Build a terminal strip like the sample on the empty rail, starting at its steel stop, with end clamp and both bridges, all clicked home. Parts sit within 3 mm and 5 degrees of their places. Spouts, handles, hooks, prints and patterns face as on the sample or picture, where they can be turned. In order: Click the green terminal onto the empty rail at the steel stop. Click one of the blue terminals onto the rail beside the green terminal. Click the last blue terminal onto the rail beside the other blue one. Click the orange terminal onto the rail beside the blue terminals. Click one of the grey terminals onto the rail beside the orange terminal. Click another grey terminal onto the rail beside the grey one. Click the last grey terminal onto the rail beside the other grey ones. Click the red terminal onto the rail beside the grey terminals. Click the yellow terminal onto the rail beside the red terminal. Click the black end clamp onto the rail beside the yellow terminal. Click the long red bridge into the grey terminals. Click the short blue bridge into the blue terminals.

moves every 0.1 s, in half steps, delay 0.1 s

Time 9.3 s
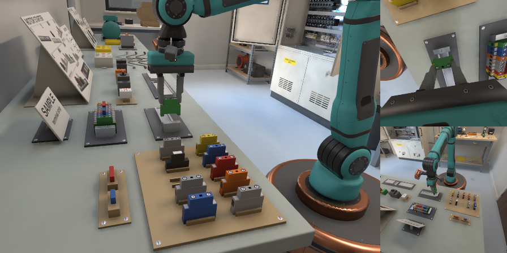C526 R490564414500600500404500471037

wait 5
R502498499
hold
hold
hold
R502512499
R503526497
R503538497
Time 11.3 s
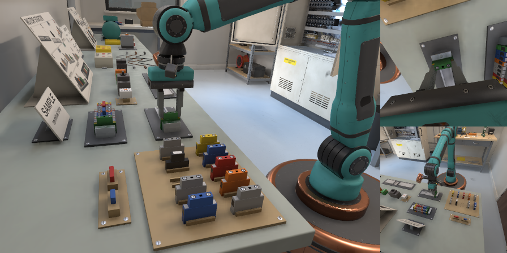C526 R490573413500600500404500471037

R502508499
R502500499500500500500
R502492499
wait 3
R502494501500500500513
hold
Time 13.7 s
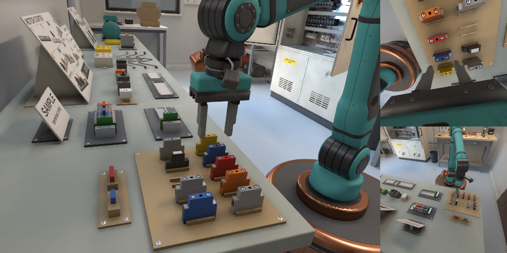C526 R517566371500600501404500471050

hold
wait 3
R501498502
hold
hold
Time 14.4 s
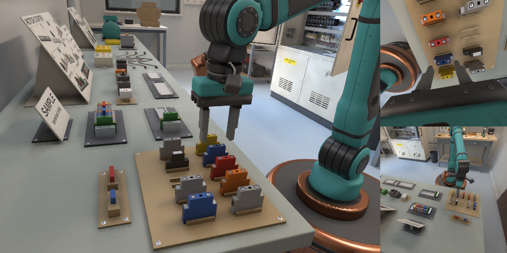C526 R517568370500600500404500471050

R499510502
R499522502
R499530502
R501528502
R501518502
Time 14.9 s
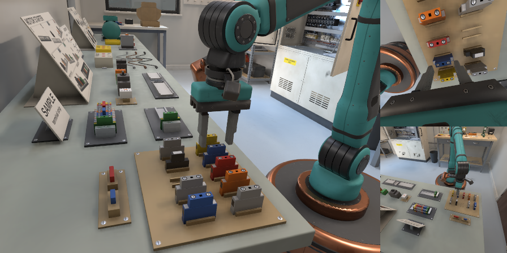C526 R517571370500600500404500471050

R501510502
hold
hold
R500498500500500500460
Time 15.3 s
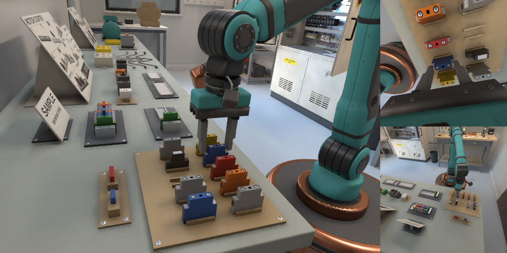C526 R517574371500600500404500471050

R500498500500500500460
R502498501500500500460
R502498501500500500490
R502498501500500500490
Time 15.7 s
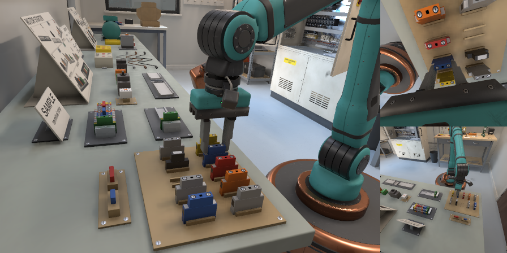C526 R517574371500600500404500471037

R502498501500500500490
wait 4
R501480502
R499458504
R494424513
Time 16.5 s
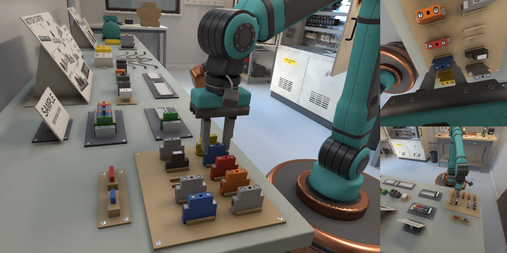C526 R517572371500600500404500471037

R486404527
R467416559
R449444587
R434474607
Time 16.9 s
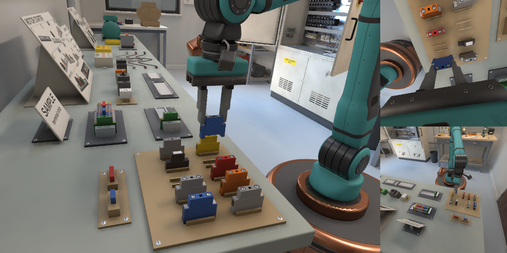C526 R513558377500600500404500471037

R429490614
R430496619
R430498619
R432500617
